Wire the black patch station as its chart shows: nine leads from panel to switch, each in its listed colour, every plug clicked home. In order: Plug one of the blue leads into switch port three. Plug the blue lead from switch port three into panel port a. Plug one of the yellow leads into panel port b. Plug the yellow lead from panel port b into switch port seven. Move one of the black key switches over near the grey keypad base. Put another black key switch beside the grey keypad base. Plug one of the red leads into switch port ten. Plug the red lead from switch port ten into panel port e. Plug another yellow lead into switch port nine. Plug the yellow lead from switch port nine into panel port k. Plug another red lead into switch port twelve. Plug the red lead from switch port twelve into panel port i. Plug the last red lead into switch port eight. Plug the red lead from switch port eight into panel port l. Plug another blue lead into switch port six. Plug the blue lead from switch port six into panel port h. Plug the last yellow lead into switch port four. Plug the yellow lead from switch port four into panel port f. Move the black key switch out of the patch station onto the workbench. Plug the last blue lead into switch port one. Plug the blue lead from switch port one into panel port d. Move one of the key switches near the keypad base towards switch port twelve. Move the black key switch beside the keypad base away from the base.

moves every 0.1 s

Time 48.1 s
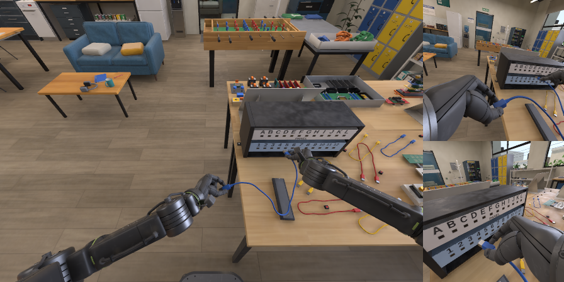C549 R582638354464572559585500552004t513527604i513550605m506538552r491535547l482535543e621586256 L512628313575564513517500402004t515473604i515451605m505462553r491464547l482465543e416619255 E500548

R492552527503521501500e456552526
R492551529503520501500e452546527
R493545529503517501500e453537527
R494536527502512500500
R496527525501507500500
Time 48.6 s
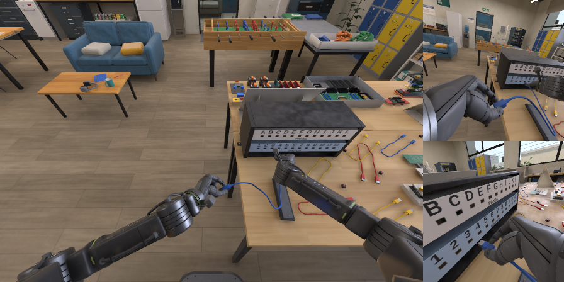C549 R581658367479570569596500529004t513527604i513550605m506538552r491535547l482535543e603604266 L513628313576564513517500402004t515473604i515451605m505462553r491464547l482465543e416619255 E500548

R497519521
R499512517
R499506510
R500502504
hold
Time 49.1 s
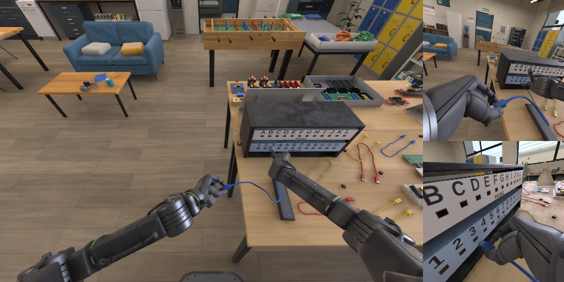C549 R580663373480570569596500528004t513527604i513550605m506538552r491535547l482535543e595607272 L513628313576564513517500402004t515473604i515451605m505462553r491464547l482465543e416619255 E500548

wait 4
R500499499
hold
hold
R500499502501502500500
R500499505502504500500
R499498508
R499498508
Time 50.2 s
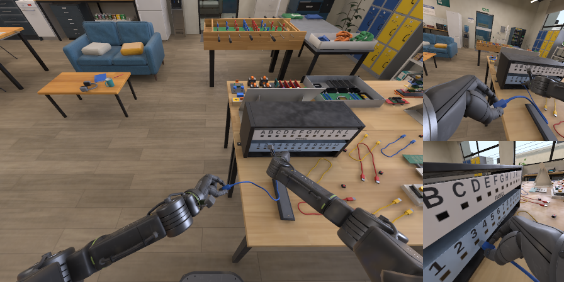C549 R580663375482569571597500525004t513527604i513550605m506538552r491535547l482535543e593608273 L513628313576564513517500402004t515473604i515451605m505462553r491464547l482465543e416619255 E500548

R499499506
R500499504
R500499503
R500499503
R499499503
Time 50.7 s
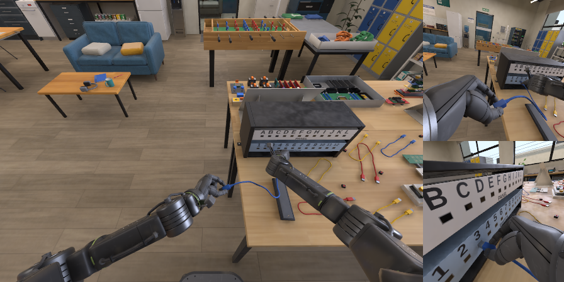C549 R580663378482568571597500524004t513528604i513550605m506538552r491535547l482535543e591608275 L513628313576564513517500402004t515473604i515451605m505462553r491464547l482465543e416619255 E500548

R499499503
hold
hold
hold
R498500501t502512496i502487495r500501500
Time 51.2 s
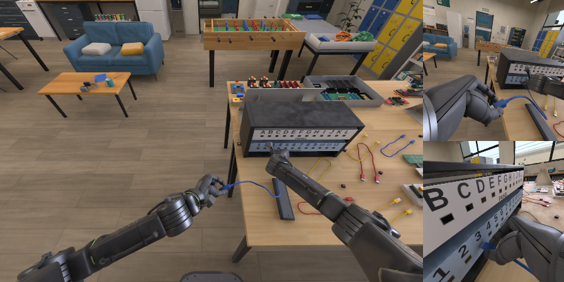C549 R580662378482569571597500524004t513528604i513550605m506538552r491535547l482535543e591608276 L513628313576564513517500402004t515473604i515451605m505462553r491464547l482465543e416619255 E500548

R498500502t503519493i504481492
R498500503i504481491
R498500504t503520492i504480491
R498500504
R497499505
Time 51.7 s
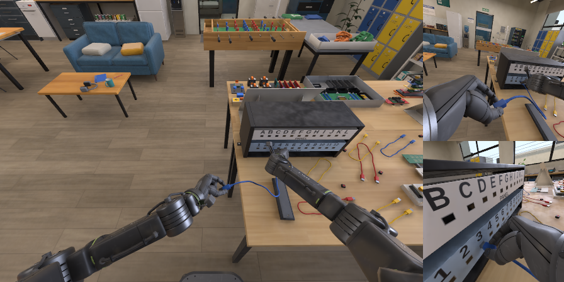C549 R580663379482569571597500524003t513528604i513549605m506538552r491536547l482535543e590608277 L513628314576564513517500402004t515473604i515451605m505462553r491464547l482465543e416619256 E500548

hold
R497499504
hold
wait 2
Rt502514495i502486494r500500499
R498500502t502510497i502490496
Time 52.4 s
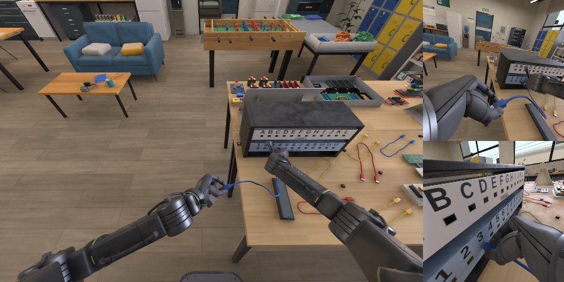C549 R580662380483569571597500524003t513528604i513550605m506538552r491536547l482535543e589608278 L513628314576564513517500402004t515473604i515451605m505462553r491464547l482465543e416619256 E500548

Rt502507498i501492498
R498500501t502505499i501494499
Rt501503499i500495499m500499501r500500501l500499501
R498500500t501502500i500496499m500499503r500499502l500499502
Ri501497499m500499504r500499503l501499503
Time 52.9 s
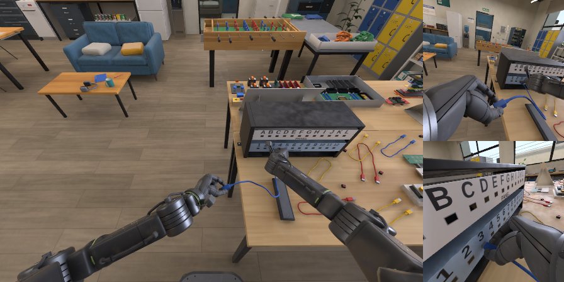C549 R580663380482569571597500524005t513527604i513551605m506537554r491535548l482534544e589608277 L513628313576564513517500402004t515473604i515451605m505462553r491464547l482465543e416619255 E500548

R499499499t500502500m500500504r500499503
Ri500498500r500499503l501499502
Rt500501500m500500502l500499502
Ri500498500m500500502r500500502
R499500498l500500502
Rm500500502
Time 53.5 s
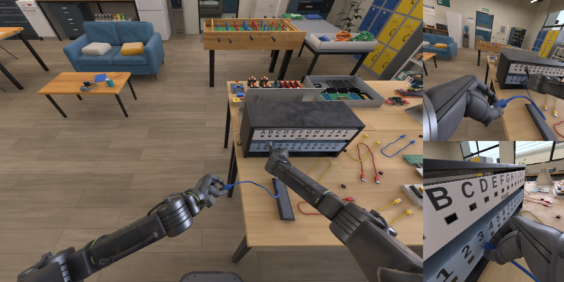C549 R580663379482568571597500524005t513526605i513551606m506537559r492534552l482533548e590608277 L513628313576564513517500402004t515473604i515451605m505462553r491464547l482465543e416619255 E500548

R500500498i500498499r500500501
R500500497501501500500
R500500495502501500500
R500501493502501501500 Li501516493
R501502491503501501500i500499500
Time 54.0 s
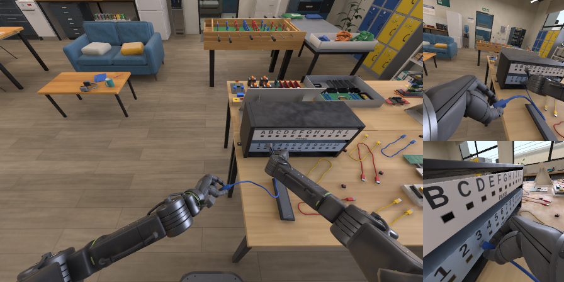C549 R580663378483567572597500523005t514526605i513551605m506537560r492534553l482533548e590608275 L513628313576564513517500402004t515473604i513451605m505462553r491464547l482465543e416619255 E500548

R501502490504501501500
R501502489504501501500
R501503488504501501500t499501499
R501503489504501501500e499507490
Rt499502500i500498500e498506492
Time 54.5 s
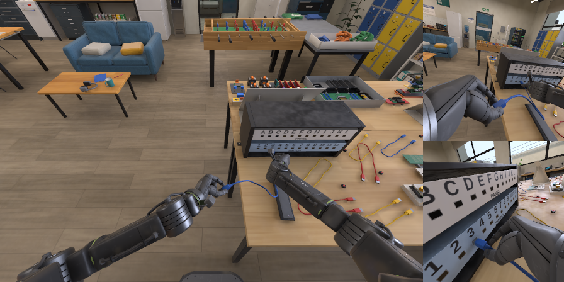C549 R581665374483562576598500522004t513527604i513550605m506537560r492534553l482533548e591610271 L513628313576564513517500402004t515473604i513451605m505462553r491464547l482465543e416619255 E500548

Rm500500501
Lt501485495i503515494
Rt500502500i500498500
hold
Ri500498499
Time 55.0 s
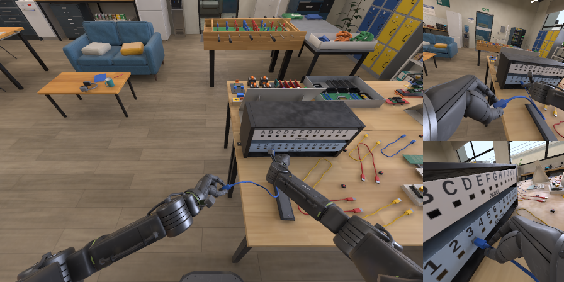C549 R581665373483562577598500522001t513529605i513548606m506537561r492534553l482533548e591611270 L513628313576564513517500402004t514473604i515451605m505462553r491464547l482465543e416619255 E500548

Rt500502499i500498499
Rt500503499i500498499
R500499499502501500500t501507498i501494498m500500499
R499500498504502501500m500500497r500500498l500500498
R499500500505502501500t501505499i501496499e491507497
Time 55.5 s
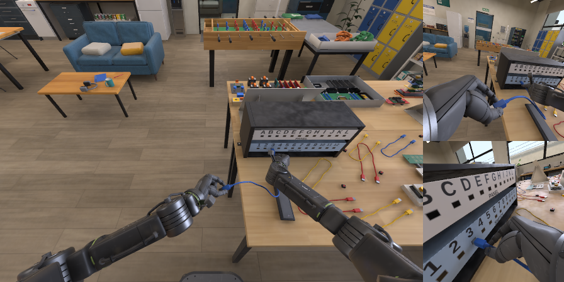C549 R581665373483560578598500520000t513531604i514546605m506537559r492534552l482533547e591612270 L513628313576564513517500402004t514473604i515451605m505462553r491464547l482465543e416619255 E500548

R499500503504502501500m500500497r500500498
R499499506503501500500t500504499r500500498l501501499e487506501
R498499508t501506498i501495498m500500498e487505503
R498499509t501507498i501493498r500501498l500501499e488504504
R497499510t502508498i501493498m500500498l500500498e488503506
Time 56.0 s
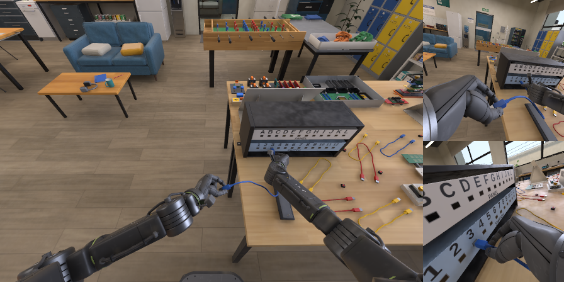C548 R581665376485557580598500519000t511530604i514545605m506537556r492535550l482534545e586614270 L513628314576564513517500402004t514473604i515451605m505462553r491464547l482465543e416619256 E500548

R496499512t502510497i501492497m500500498r500501498l500500498
R494499514t502511497i501491497m500500498
R494499516t503512496i502491497m500501498r500501498l500501499
R495499515l500501499
R495499516
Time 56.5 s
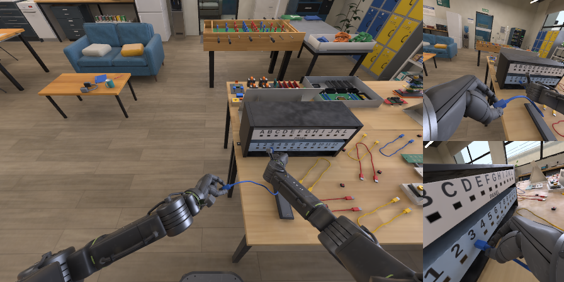C548 R581665379485558580598500518000t511529604i514542604m506538553r492536547l482535543e583615273 L512627314575564513517500402004t514473604i515451605m505462553r491464547l482465543e416619258 E500548

hold
hold
hold
R496498510 L503509510499504503500
R497498505 L508517517499509507500
R498498501 L514526524499515511500
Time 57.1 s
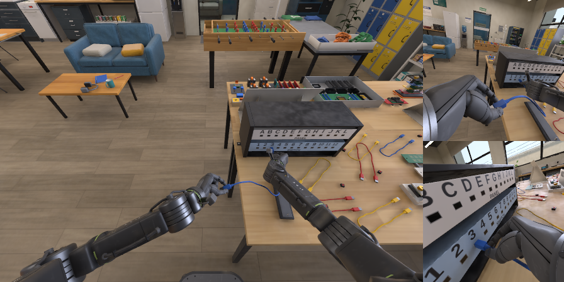C548 R581665378485558580598500518000t511529604i514543604m506538553r492536547l482535543e584615273 L514630316574567510513500401004t514473604i515451605m505462553r491464547l482465543e416618260 E500548

R498498498t502513496 L518531527499519514500
R498498498t501509497i500497498m500499502r500499501l500500501 L521537530500523517500
R498497498t501500499i499506500m500500505r500498505l500499502 L524540532502525519500
R499496496t501494500i498512501m500498507l501498506 L525540532503525519500e529477553
R500494493t501492500i499512501m500500503r500499506l500499504 L525538530504524518500e534476549
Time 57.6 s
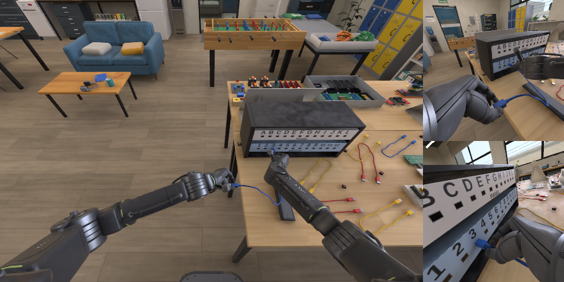C549 R581664375484557580598500519002t512528604i514548605m506537558r492534551l482534545e586615268 L524647326555583489480500402004t514473604i515451605m505462553r491464547l482465543e425611278 E500548

R502491488t501492501i499509501m499500502 L522534526505522516500
R503488484t500497500i499503500m499500502r500499502l500500501 L518529522505519513500
R504484478i500501500m500499503r500500502l500500501 L515524518505515511500
R504481473m500500503l501499502 L512519514505512509500
R505477467e527493475 L507512509
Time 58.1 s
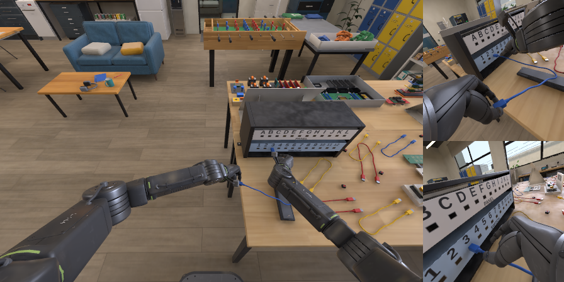C549 R582659368484557580598500519011t513522604i513557605m505536562r492534555l482533549e592615261 L531660336533593482454500411004t514473604i515451605m505462553r491464547l482465543e439604291 E500548

R504476464500499500500t500497500i500503500 L503505504502504502500
R492482464499491500500t500496500
R476490466499483500500
R464497466499475499500
R457499465498471499500e524484481
